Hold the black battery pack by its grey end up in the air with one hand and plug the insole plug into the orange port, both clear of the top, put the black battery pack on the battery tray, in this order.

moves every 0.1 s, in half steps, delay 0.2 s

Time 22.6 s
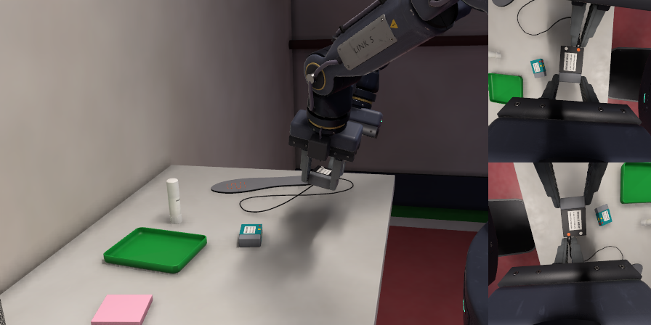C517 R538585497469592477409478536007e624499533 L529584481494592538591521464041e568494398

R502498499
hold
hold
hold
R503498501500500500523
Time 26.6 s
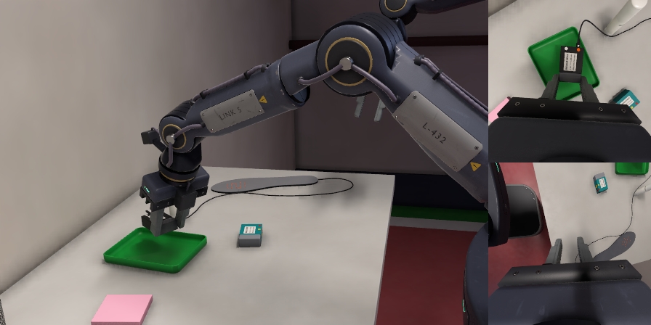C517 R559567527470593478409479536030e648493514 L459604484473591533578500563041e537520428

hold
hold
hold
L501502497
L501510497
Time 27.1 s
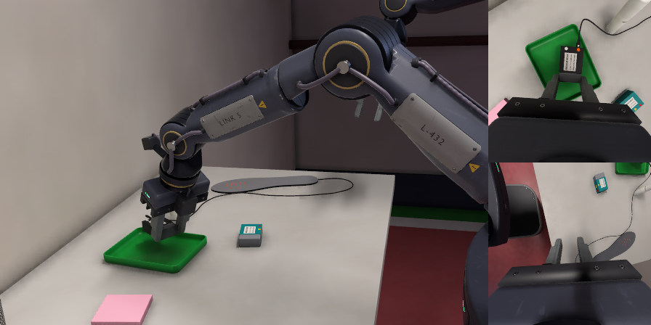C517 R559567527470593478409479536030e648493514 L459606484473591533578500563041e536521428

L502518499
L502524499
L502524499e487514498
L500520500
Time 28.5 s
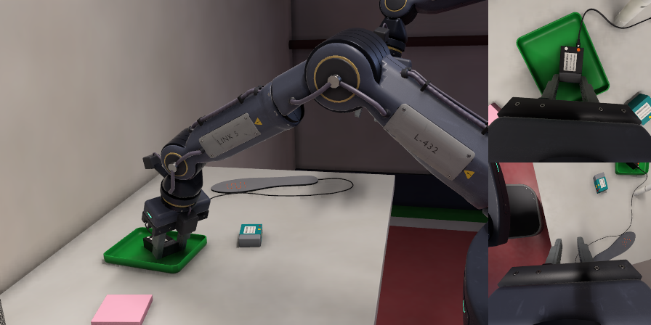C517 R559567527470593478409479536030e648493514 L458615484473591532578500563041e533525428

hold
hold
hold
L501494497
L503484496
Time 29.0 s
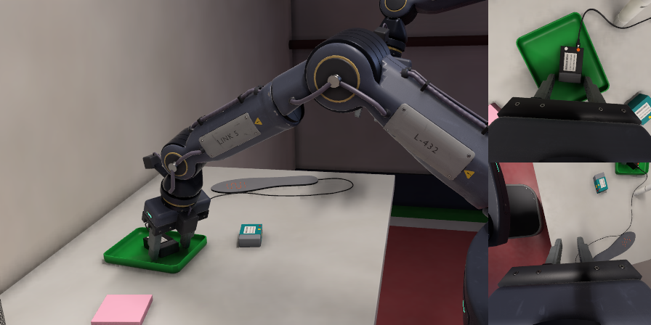C517 R559567527470593478409479536030e648493514 L458615484473591532578500563058e533525429

L504468495
L506450494
L511440491
L520442487
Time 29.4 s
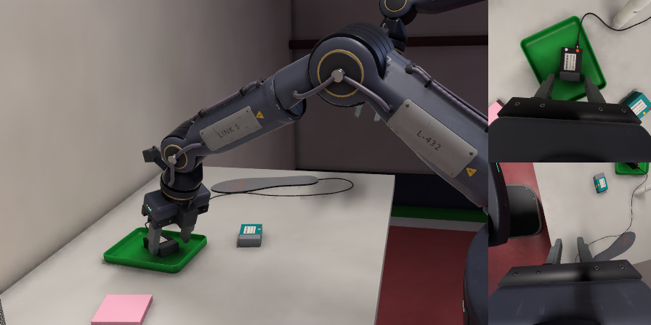C517 R559567527470593478409479536030e648493514 L459610483473591532578500563058e535523428

L534444479
L548446471
L558446465
L562448463
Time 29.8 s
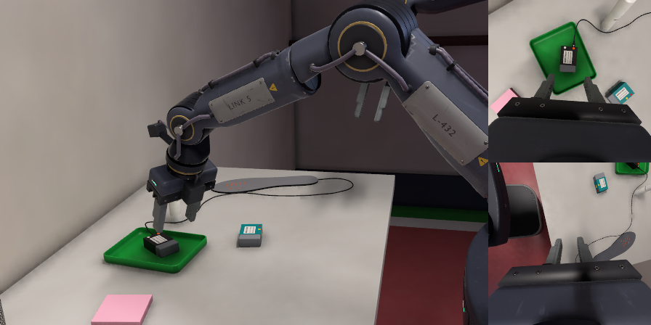C517 R559567527470593478409479536030e648493514 L463600480473591532577500563058e540515424

L558452465
L550460470
L537472479
L523482485
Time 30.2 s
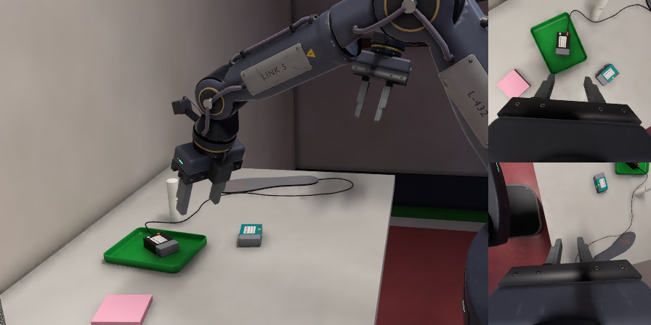C517 R559567527470593478409479536030e648493515 L476587472473591533577500563058e552504415

L514490492
hold
L503498498
hold
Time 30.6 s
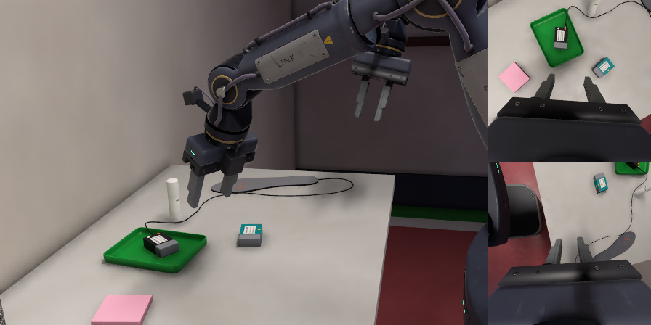C517 R559567527470593478409479536030e648493515 L481584470473591532577500563058e557500411

hold
hold
hold
hold
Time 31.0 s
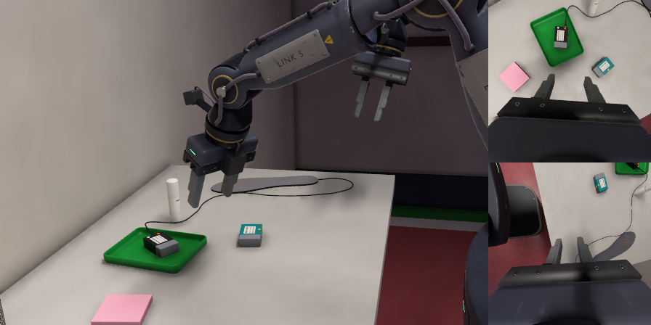C517 R559567527470593478409479536030e648493515 L481584470473591532577500563058e557500411

hold
hold
hold
hold
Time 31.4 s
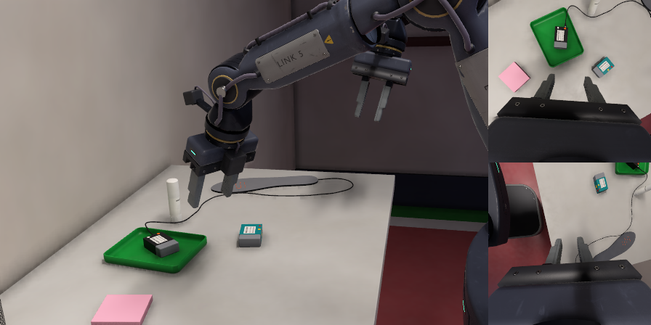C517 R559567527470593478409479536030e648493515 L481584470473591532577500563058e557500411

done
